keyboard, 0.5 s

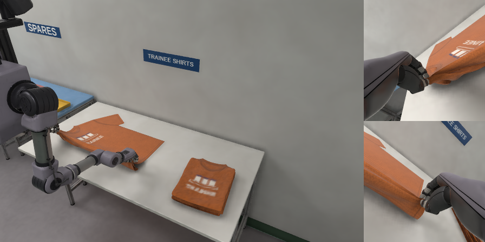R -285 1020 1173, 17 93 33, 42 -37 83, 0, tips 14 45 121, 22 60 126, 5 60 125, -11 53 122, -30 54 109. L -839 1020 1459, 17 93 33, -42 37 -83, 0, tips 16 -44 122, 21 -58 125, 5 -59 125, -11 -54 121, -30 -55 109. Base. Camera 1900, 1 53 85, 100 -2 0

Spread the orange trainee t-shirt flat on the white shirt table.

R> a15 f29 s27 L> a15 f30 s28
